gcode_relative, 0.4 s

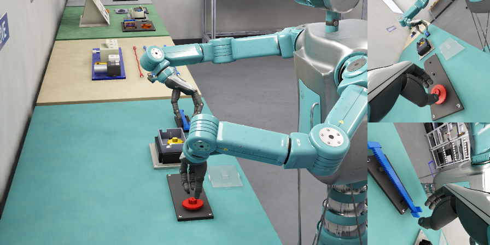R 490 -211 67, 0 47 -88, -100 0 0, 34, tips 15 22 125, 21 71 126, 4 72 125. L 546 331 61, 1 -4 -100, -20 98 -4, 28, tips 15 -25 125, 21 -68 126, 4 -68 126. Base. Camera 740 1701 738, -12 -93 -34, -99 13 -1

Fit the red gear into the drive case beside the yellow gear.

T1 G91 G1 X0.0 Y0.0 Z0.0 A0.0 B0.0 C0.0 S34.2
T2 G91 G1 X0.2 Y-0.6 Z-16.7 A-0.3 B0.4 C-0.5 S18.1
T2 M100 (thumb) 0.4 -5.8 0.1
T2 M100 (index) 0.0 6.2 0.0
T2 M100 (middle) 0.0 5.9 -0.1
